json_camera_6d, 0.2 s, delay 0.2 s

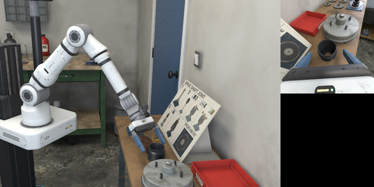R 54 220 1185, 46 81 -36, -77 16 -62, 106. Camera 648, 4 -95 -30
{"arm": {"position": [0.054, 0.220, 1.185], "rotation": [0.441, -0.565, -0.698, -0.769, 0.163, -0.618], "gripper": 0.106}}

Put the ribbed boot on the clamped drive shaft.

{"arm": {"position": [0.070, 0.249, 1.172], "rotation": [0.441, -0.565, -0.697, -0.769, 0.164, -0.619], "gripper": 0.066}}
